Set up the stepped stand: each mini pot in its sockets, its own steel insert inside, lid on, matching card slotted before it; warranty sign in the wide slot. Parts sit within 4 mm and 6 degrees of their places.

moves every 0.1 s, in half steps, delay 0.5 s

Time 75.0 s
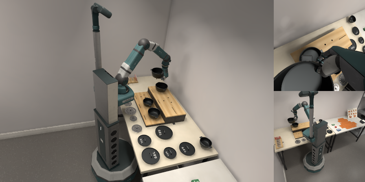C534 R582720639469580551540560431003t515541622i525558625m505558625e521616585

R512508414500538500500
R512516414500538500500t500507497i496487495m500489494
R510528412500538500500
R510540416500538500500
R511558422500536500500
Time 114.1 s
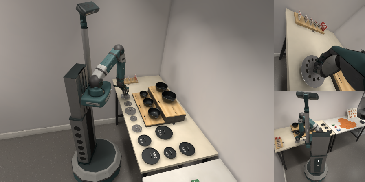C534 R487777632500600500557500582004t515536624i524553625m506557626e469638600

R600442508500514498500t500508498
R600446508500514500500
R602448508500514500500
R602450506500512498500
R604452506500510498500
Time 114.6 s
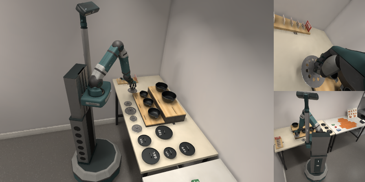C534 R508758634500600500568500574003t515536624i523553625m506556625e469624587

R606454508500510498500
R606458508500510500500i500498499
R606460508500510500500
R606464508500510498500
R608468508500510498500
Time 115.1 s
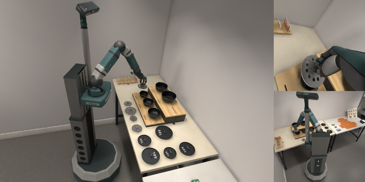C534 R535744637500600500576500565003t515536624i523552624m506556625e473622580

R608476508500508498500
R604488508500508498500
R586506506502506498500
R556524505502504498500
R528528501
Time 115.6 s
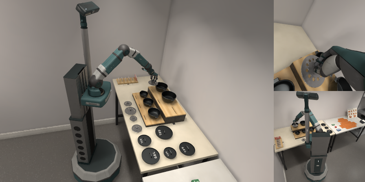C534 R563734640500600499582501558003t515537624i524552624m506556625e482629579

R510514500
hold
hold
hold
R502516500
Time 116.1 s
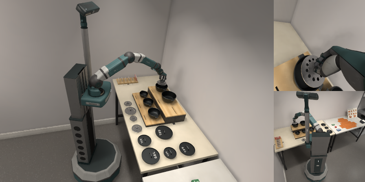C534 R584735642500600499585501553003t515537624i524552624m506556625e493645581

R502534500
R500542498
R500540498
R500538498t499508497i499498500m500494497
R500540500
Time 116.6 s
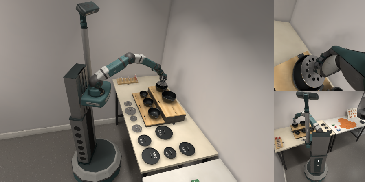C534 R585737642500600500585500553003t515537624i524552624m506556625e494647581

R500536500
R498532500
R500522500
R500516500
R500508498
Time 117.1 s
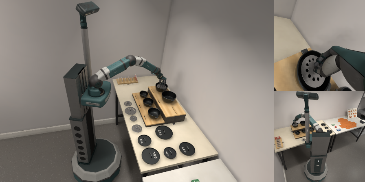C534 R585748641500600499585500553003t515537624i523553625m506556625e496652583

hold
hold
hold
Rt499504499i500499500m500497499
R500500500t500499500i500499500m500499500
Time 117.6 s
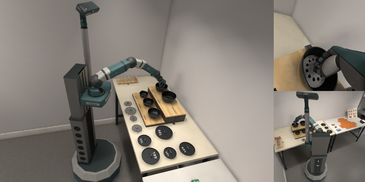C534 R585755642501600500585500553003t515536624i523552625m506556625e498657584

Rt500498500i500502500m500502500
R500496500t500496500i500505500m500504500
R500478500t500494500i500510501m500507500
R498454498t500498500i500506500m500502500
R496438498t500494500i500509500m500507500
R492432494i500507500
R476442486
R458456475
R435480461
